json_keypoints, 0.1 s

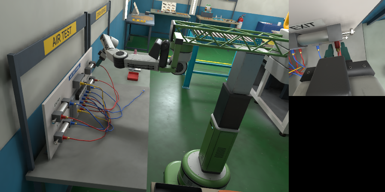R 915 -369 250, 50 0 -87, 1 -100 0, 26. Base. Camera 546 1331 953, -2 -87 -49, -99 -4 12
{"arm": {"points": [855.4, -369.0, 354.2, 914.9, -345.5, 250.1, 915.4, -391.8, 250.2]}, "base": [0.0, 0.0, 0.000]}

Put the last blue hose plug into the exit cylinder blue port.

{"arm": {"points": [853.5, -369.8, 356.7, 913.0, -346.3, 252.6, 913.6, -392.5, 252.8]}, "base": [0.2, -0.1, 0.000]}
